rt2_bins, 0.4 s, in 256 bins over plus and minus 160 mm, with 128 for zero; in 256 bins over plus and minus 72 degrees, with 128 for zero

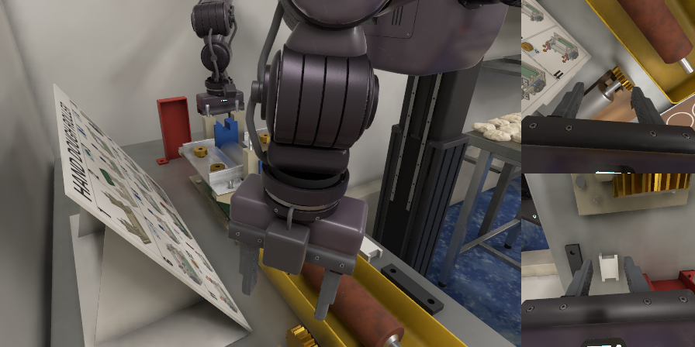R 396 -238 65, 0 1 -100, 100 -1 0, 44. L 560 323 122, 4 -9 -99, -66 74 -9, 67. Base. Camera 696 526 391, -42 -78 -47, -88 48 -1

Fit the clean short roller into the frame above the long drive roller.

0 128 128 128 128 128 128 154 188 152 136 128 118 70 100 128 128 128
